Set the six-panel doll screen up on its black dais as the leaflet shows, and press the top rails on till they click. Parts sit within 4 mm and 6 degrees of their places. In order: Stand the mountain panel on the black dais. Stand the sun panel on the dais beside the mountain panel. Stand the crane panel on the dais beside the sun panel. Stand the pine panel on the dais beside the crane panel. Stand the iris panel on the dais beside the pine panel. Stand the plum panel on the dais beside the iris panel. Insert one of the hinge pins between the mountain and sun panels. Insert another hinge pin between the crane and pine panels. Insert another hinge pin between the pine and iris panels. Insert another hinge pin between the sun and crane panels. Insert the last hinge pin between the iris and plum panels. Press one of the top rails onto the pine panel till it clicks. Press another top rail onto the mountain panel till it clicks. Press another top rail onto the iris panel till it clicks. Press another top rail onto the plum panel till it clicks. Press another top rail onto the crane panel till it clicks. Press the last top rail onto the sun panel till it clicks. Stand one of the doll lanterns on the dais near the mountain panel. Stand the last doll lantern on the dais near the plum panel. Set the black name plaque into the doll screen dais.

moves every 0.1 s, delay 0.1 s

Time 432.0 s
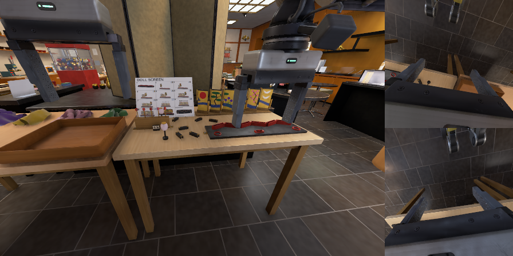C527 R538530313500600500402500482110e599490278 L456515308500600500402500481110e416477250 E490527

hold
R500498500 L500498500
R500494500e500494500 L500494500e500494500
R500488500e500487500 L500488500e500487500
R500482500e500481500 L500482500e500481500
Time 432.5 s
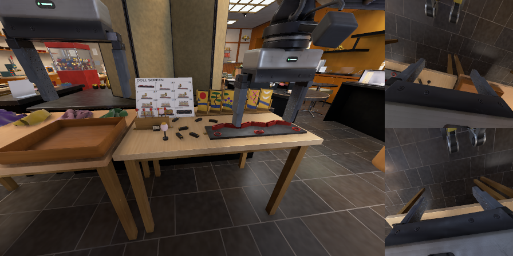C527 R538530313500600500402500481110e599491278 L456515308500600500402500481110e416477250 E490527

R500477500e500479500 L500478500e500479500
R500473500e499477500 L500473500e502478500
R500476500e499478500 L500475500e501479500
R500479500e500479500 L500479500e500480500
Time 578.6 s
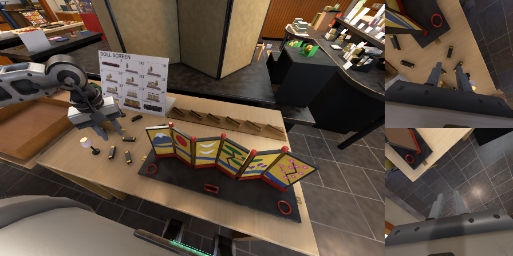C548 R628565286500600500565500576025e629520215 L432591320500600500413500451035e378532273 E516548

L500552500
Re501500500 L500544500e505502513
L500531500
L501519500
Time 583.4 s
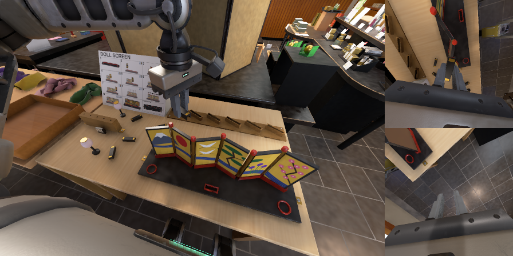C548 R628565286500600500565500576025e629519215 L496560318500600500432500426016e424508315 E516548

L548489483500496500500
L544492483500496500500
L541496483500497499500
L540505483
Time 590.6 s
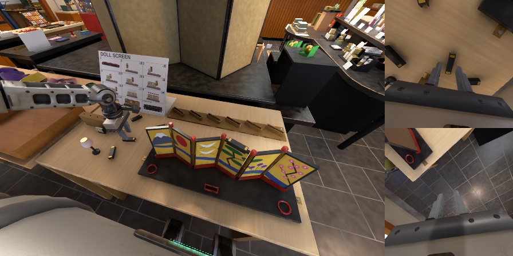C548 R628565286500600500565500576025e629519215 L425620345501600500495500400034e388531292 E516548

L499514498
L499513498
L500512499
L500510499
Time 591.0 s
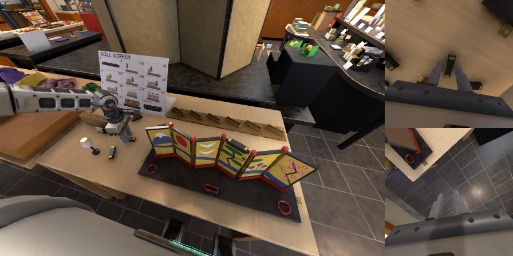C548 R628565286500600500565500576025e629519215 L424625344501600499496499400034e389533294 E516548

L500506500
hold
hold
L500500500500500501466
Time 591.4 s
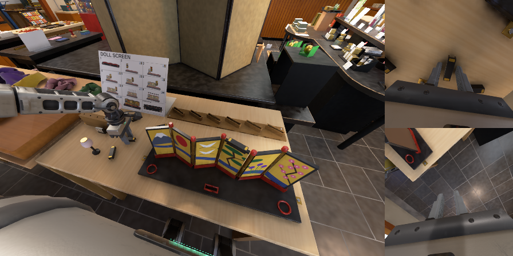C548 R628565286500600500565500576025e629519215 L424627344501600499496499400034e389533294 E516548

hold
hold
hold
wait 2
L500489500
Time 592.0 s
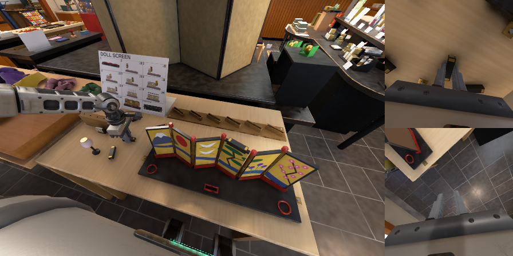C548 R628565286500600500565500576025e629519215 L424627344500600499496499400016e389533295 E516548

L500476499500499500500
L504462498500498500500
L509454496500498499500
L516452492500497500500
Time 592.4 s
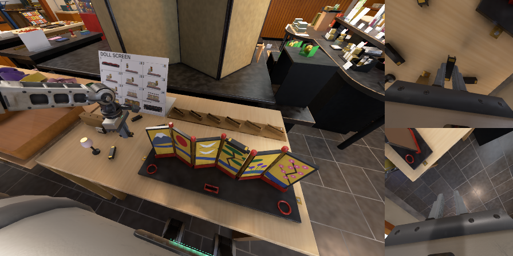C548 R628565286500600500565500576025e629519215 L426612343500600500499500400016e386530290 E516548

L522454489500497500500
L527457487500497500500
L531460485500497500500
L534463484500497500500e507488509
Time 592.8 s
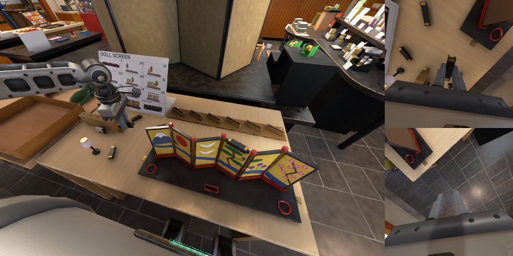C548 R628565286500600500565500576025e629519215 L437593338500600501503501400016e385527289 E516548

L535464484499497500500e508484511
L535465484499497500500
L536465483500497500500
L537466482500497499500
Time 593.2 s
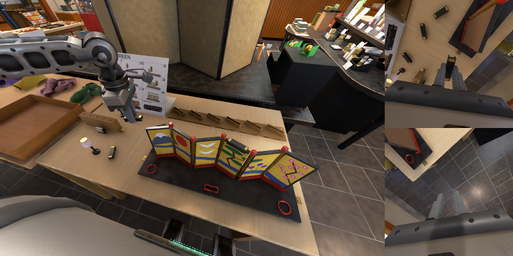C548 R628565286500600499565500576025e629519215 L453577331500600501508501400016e390520294 E516548

L537468482500497499500
L536477483
L532487485e522483516
L523503490
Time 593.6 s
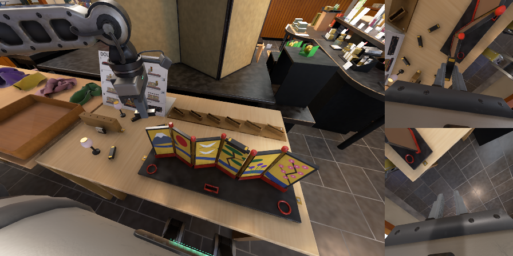C548 R628565286500600500565500576025e629519215 L468567323500600501511501401016e399513302 E516548

L513516494
L505520498
L502517500
L500511500
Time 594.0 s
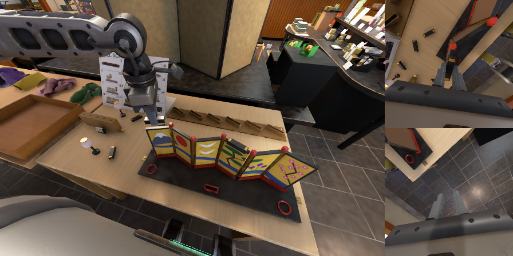C548 R628565286500600500565500576025e629519215 L472574322501600501511501401016e401514304 E516548

L500505500
hold
hold
L500504500499500501500
L499508500
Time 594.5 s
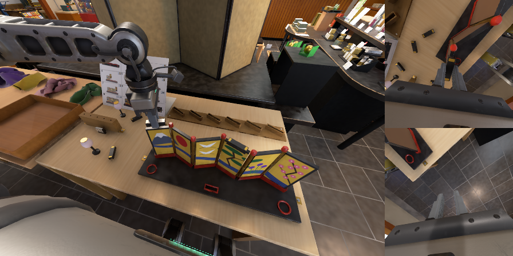C548 R628565286500600500565500576025e629519215 L472575322501600501511501401016e401515305 E516548

L499509500499499501500
L499508500
L500509500
L500510500
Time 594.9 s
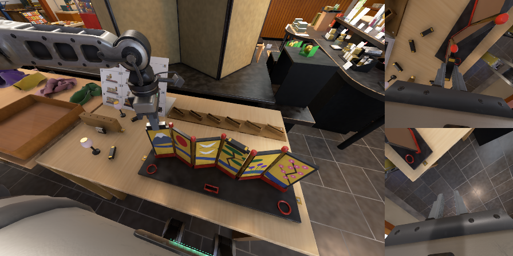C548 R628565286500600500565500576025e629519215 L472579322499600499512499401016e402517306 E516548

L500511500
L500511500
L500512500
hold
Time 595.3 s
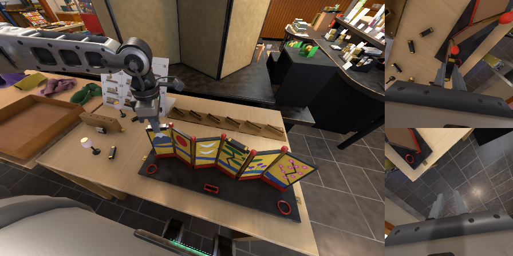C547 R628565286500600500565500576025e629520215 L472581322500600500512500401016e402517306 E516548

hold
hold
L499506500
L499501500499500501515
hold
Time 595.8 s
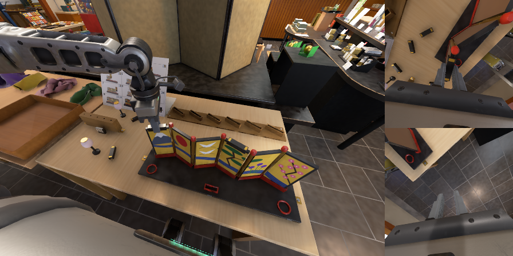C547 R628565286500600500565500576025e629519215 L472581322499600500512500401017e402517306 E516548

L500500499500500500500
hold
L500497500
L500487501
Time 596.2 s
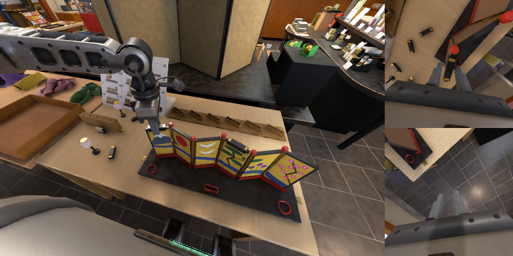C548 R628565286500600500565500576025e629519215 L471581322499600499512500401031e402517306 E516548

L501477501e500488497
L502469504500499500500e501485497
L502468508500497500500e504487499
L503482513500497500500e506492502
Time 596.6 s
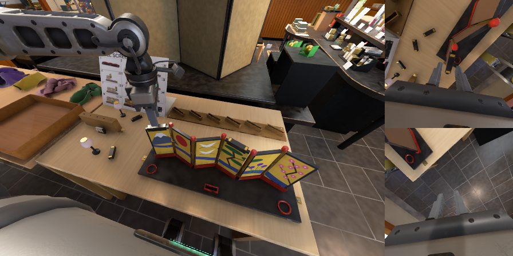C548 R628565286500600500565500576025e629519215 L472570323499600500513500401031e402513305 E516548

L505499518500497500503
L504514524500497500500
L502523528500496500500
L497530533500495500500
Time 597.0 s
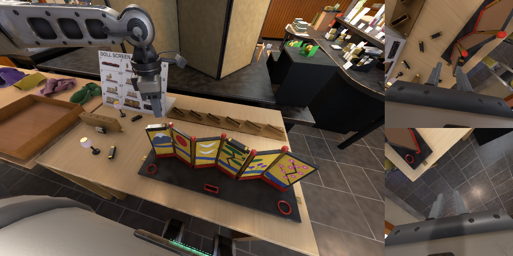C548 R628565286500600500565500576025e629519215 L474573333499600499519499402034e407513308 E516548

L492534538501495500500
L487535539501494500500
L484534538500494500500
L482532534500495500500
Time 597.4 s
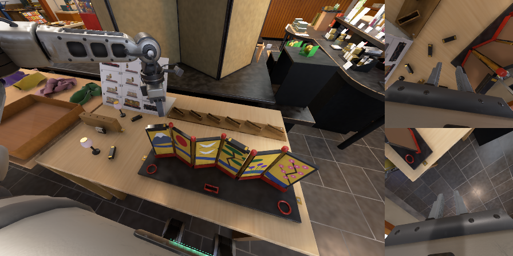C548 R628565286500600500565500576025e629519215 L469587350499600499527499404034e409520312 E516548

L482531531501496500500
L482535529501497499500
L484540526501498499500e508516506
L488542518e509516506
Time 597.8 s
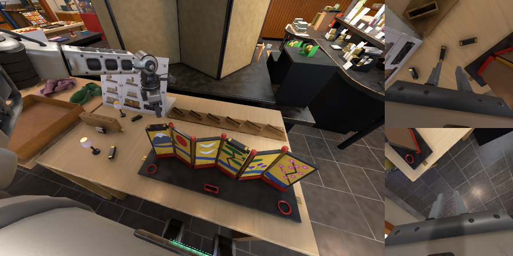C548 R628565286500600500565500576025e629519215 L461603362500600499532499405034e412527314 E516548

L494540510e509516506
L497532504
L500521501
L500511500
